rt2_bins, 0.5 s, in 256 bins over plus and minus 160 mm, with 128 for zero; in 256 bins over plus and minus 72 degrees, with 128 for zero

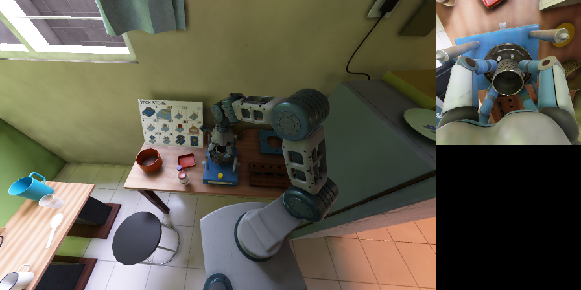R 459 41 139, 0 0 -100, 36 -93 0, 64, tips 0 -42 157, 41 0 157, 0 41 158, -42 0 158. Base. Head -11 52. Camera 13 149 770, 60 -12 -79, -19 -98 0

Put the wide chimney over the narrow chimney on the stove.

0 128 128 128 128 128 128 67 128 113 128 145 128 128 128 143 127 112 128 128 128 128 128 128 128
